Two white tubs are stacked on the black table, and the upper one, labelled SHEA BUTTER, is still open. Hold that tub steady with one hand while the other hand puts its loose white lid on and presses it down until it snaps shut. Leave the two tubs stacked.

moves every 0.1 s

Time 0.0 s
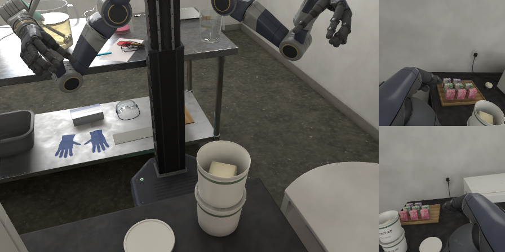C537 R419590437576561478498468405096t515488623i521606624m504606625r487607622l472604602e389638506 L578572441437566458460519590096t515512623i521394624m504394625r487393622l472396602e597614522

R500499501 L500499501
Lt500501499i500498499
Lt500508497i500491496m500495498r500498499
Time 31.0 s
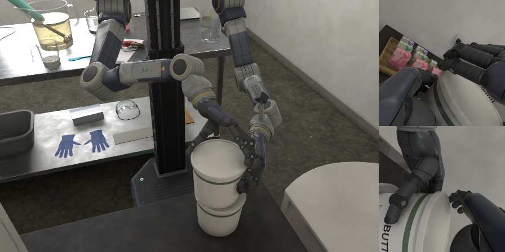C537 R518628386481570432595497470096t515474615i520622614m504619617r487615617l471612597e435615457 L525640389412521457456500590096t515517620i521393624m504394625r487398622l472400604e555642513

R508500501 L507499501
R507500501t501501500i501492504 L505499501
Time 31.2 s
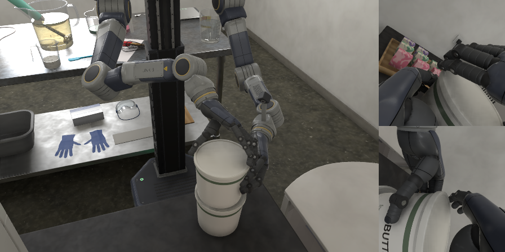C537 R519628386481570432595497470096t515475616i520622614m504619617r487615617l471612597e436615457 L526640389412521457456500590096t515517620i521393624m504394625r487398622l472400604e556642512

R505500501 L503499501
hold
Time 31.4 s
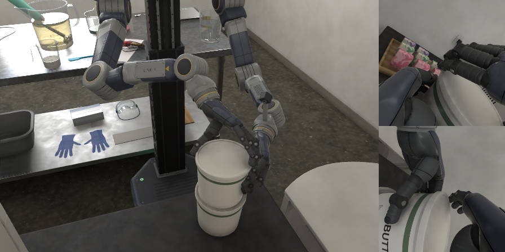C537 R520628386481570432595497470096t515474615i521621614m504618617r487615617l471612597e437615456 L527640389412521457456500590096t515517620i521393624m504394625r487398622l472400604e556642512

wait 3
Rt500501500i500497502 Lt500498501i500502501m500501500r500501500
Rt499500500i499500500 Lt501500500i500501500m501500500r501500500
Rt500498499i500501499m500502499r500502499l500502499 Lt500502499i500499499m500498500r500498500l500498499
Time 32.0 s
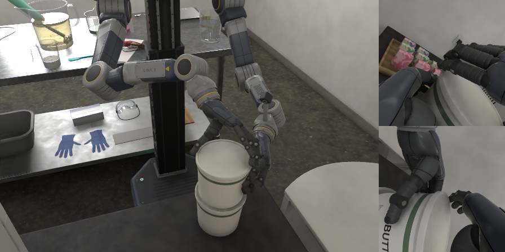C537 R520628386481570432595497470096t514474615i520623614m504618617r487615617l471612597e437615456 L527640389412521457456500590096t515518619i521392623m504394625r488398622l472400604e556642512

Rt501496498i500502498m500503498r500503498l500503497 Lt502503499i500496498m500497499r500497500l500497498
Rt501495497i501504497m500505496r500505497l500504496 Lt505504498i500496497m500496498r500496500l500495497
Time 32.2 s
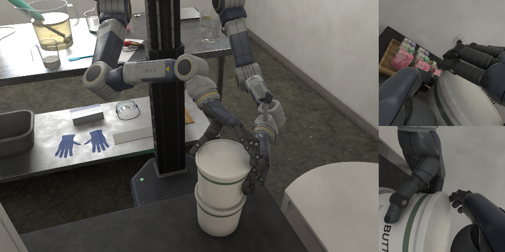C537 R520628386481570432596497471096t514471613i520624613m504621616r487617615l472613596e437615456 L527639389412521457456500590096t516520619i521391623m504392625r488396622l472398603e556642512

Rt501494494i501507493m500509493r500510492l499508493 Lt500507497i500488493m500488493r500489495l500489493
Rt501492491m500509492r500509493l497511489 Lt499509495i500484488m500486491r500487493l500487492
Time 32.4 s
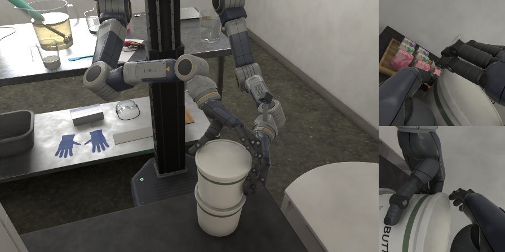C537 R521629386481570432596497471096t514468611i521626611m504624613r487620613l472615595e437615456 L527640389412521457456500590096t518522618i521390622m504388622r488393621l472394601e556642512

Rm500506495r500508493l498510490 Lt496506497i500485487l500488491
Rt501498497i500501499r500506495 Lt498503497i500494493m500495496r500491494l500493494
